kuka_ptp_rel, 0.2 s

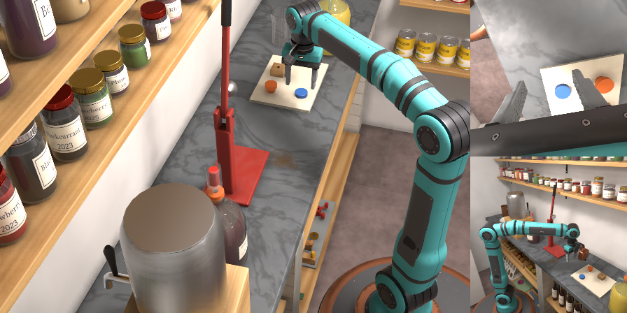R joints 29 -5 99 1 86 48, 539 -268 136, 0 1 -100, 98 22 1, 66. Base. Camera -77 1099 1284, 38 -61 -70, -86 -50 -4

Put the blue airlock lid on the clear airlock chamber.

PTP_REL {A1 2.46, A2 3.07, A3 -0.94, A4 0.15, A5 -2.25, A6 -3.39}
